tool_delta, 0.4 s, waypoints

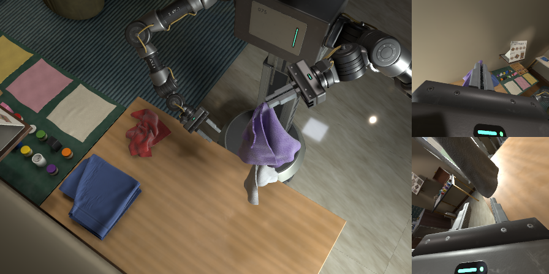R -6 1461 756, 75 35 -57, -66 51 -55, 45. L 140 839 526, -89 25 -37, -38 0 92, 3. Base. Camera 2482, -2 89 46, 100 3 0

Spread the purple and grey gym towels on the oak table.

R500502500499500501500 L500499502500500500497 B501500500
